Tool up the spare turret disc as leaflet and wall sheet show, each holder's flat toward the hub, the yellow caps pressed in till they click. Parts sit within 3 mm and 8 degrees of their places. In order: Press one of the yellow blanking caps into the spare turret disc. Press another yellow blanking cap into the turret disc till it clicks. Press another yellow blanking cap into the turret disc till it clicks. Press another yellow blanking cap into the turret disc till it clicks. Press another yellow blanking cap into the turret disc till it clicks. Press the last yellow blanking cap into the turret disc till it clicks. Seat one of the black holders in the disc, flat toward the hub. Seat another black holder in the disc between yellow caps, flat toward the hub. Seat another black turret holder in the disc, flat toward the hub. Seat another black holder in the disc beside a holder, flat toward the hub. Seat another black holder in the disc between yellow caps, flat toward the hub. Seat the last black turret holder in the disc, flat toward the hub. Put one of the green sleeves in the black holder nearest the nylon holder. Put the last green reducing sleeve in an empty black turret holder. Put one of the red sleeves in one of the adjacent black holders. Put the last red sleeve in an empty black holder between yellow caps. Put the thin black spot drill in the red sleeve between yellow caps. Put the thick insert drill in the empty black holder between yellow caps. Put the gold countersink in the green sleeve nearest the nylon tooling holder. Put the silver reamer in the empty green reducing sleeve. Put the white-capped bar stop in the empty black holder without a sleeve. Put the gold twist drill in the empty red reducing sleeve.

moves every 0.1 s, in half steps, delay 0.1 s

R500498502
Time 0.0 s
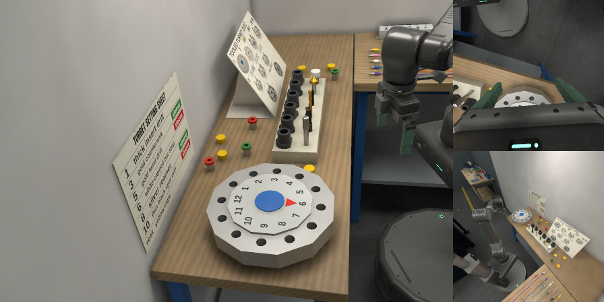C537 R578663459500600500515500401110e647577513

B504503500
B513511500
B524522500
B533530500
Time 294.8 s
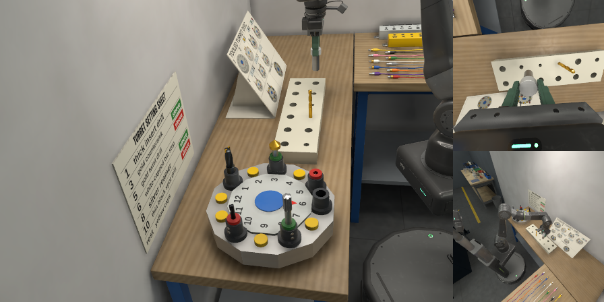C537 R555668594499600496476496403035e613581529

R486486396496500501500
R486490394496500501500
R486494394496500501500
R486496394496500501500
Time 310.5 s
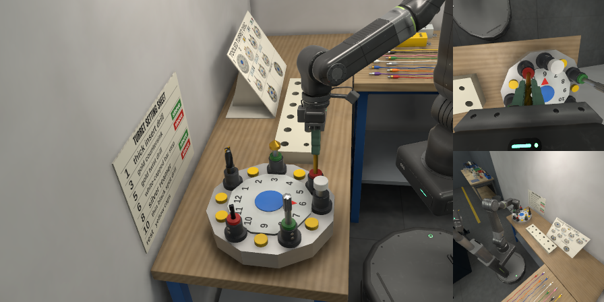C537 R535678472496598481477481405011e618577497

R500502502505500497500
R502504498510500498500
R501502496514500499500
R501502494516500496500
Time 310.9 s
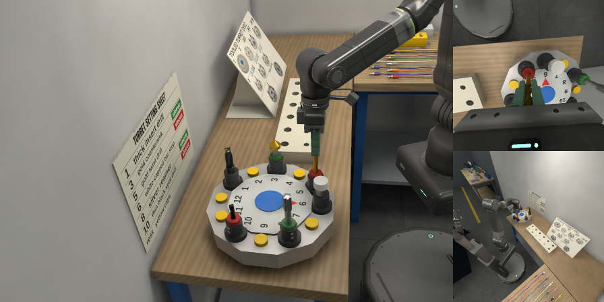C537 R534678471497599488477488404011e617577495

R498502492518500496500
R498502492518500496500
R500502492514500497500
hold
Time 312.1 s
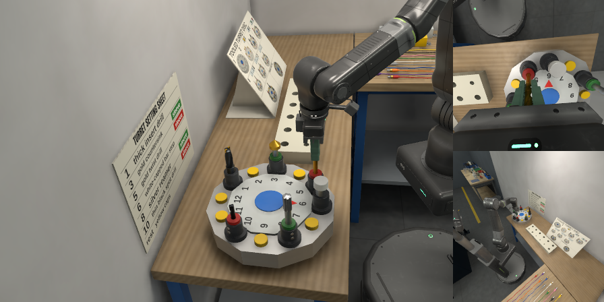C537 R534680469500600500476500403011e613579491

hold
hold
R502512500
R502526500
R502534500
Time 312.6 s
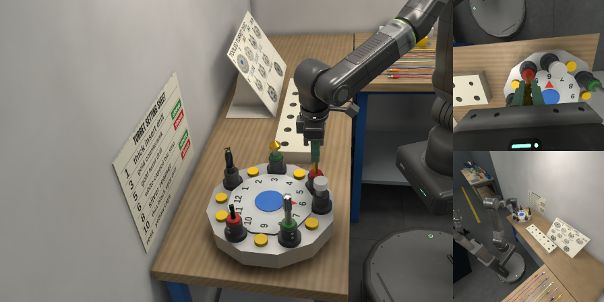C537 R534684469500600500476500403011e612579490

R502534500
R502528500
R502520500
R502510500
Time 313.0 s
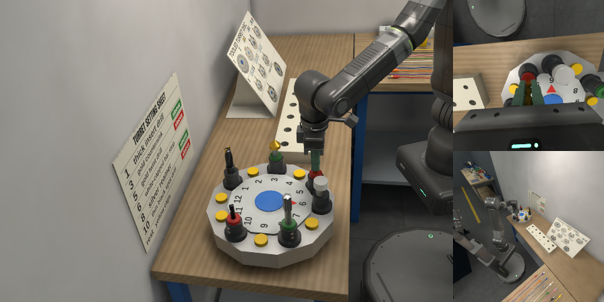C537 R534689469500600500476500403011e609580489

hold
R502506500
hold
R502506500500500498512
hold
R502504500
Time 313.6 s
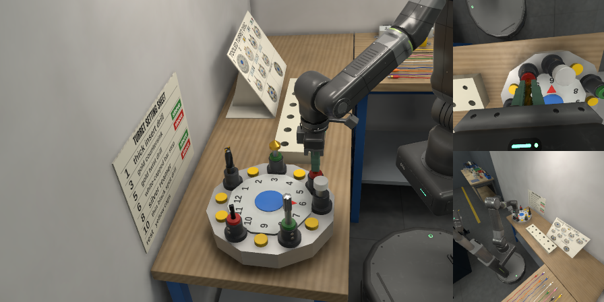C537 R534689469501600500476501403011e609580489

hold
hold
R502496502
R502492502
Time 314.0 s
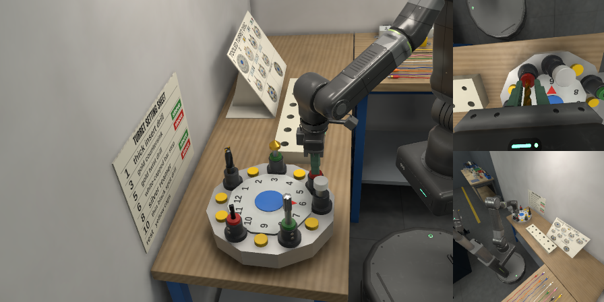C537 R534689469501600500476501403023e609580489

R500480502
R500466502
R502450502
R502438500
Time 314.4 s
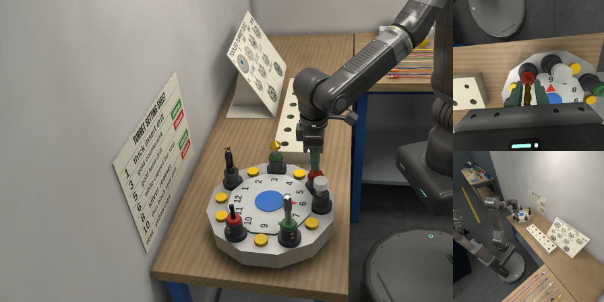C537 R534684469501600500476500403023e612579490

R502434502
R500434500
R493428489
R486424475500500500540
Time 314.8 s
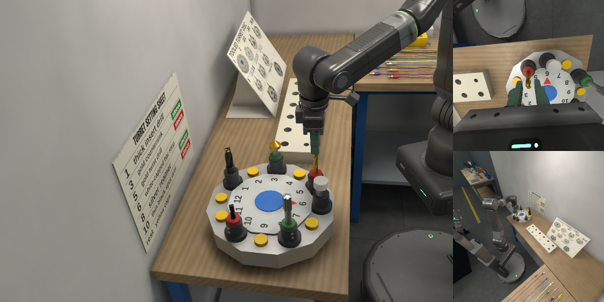C537 R533667468501600500476500403023e616578493

R479426464500500502540
R474434457500500502540
R474442457500500500540
R477452462500500500540
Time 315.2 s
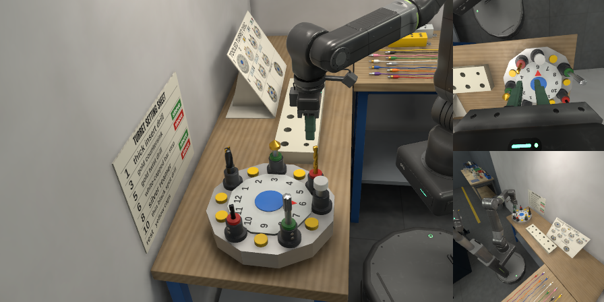C537 R528653460500600500476500403038e614579490

R483462471498500500540
R487472478498500500540
R493484489500500500522
hold
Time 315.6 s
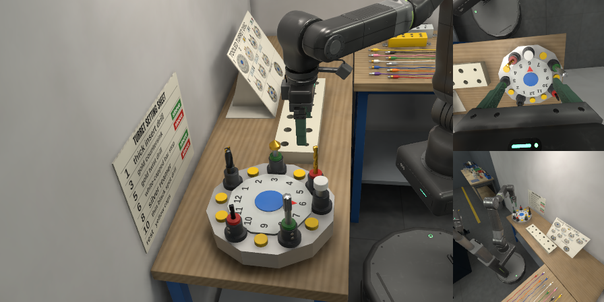C537 R524646454500600500476500403110e611580487

hold
hold
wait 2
R503498503
hold
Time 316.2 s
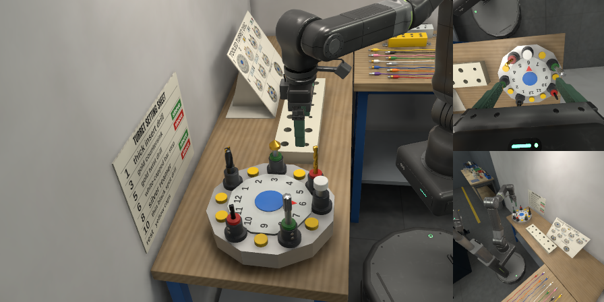C537 R524646454500600500476500403110e611580487

hold
hold
hold
hold
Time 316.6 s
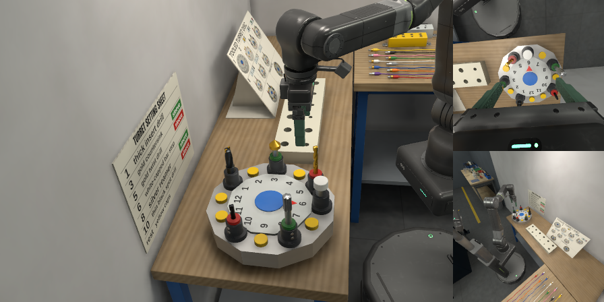C537 R525646454500600500476500403110e611580487

hold
hold
hold
hold
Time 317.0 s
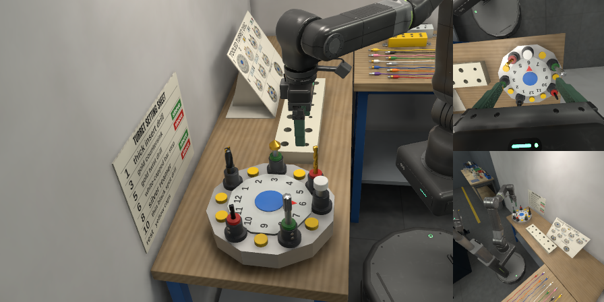C537 R525646454500600500476500403110e611580487

done
